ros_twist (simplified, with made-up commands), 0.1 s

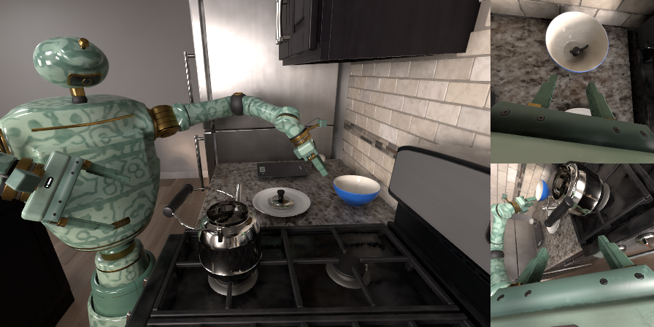R 449 -58 1139, 21 80 -56, 44 -59 -68, 85. L 549 562 1036, 48 34 -81, 57 -82 -1, 51. Camera 919 -151 1362, -68 64 -36, 70 72 -5

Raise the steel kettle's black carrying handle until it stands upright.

right_twist: {linear: {x: 0.023, y: 0.049, z: 0.003}, angular: {x: 0.28, y: 0.48, z: -0.43}}
right_gripper: {position: 0.080}
left_twist: {linear: {x: -0.090, y: -0.058, z: 0.055}, angular: {x: -0.04, y: 0.00, z: 0.00}}
left_gripper: {position: 0.051}
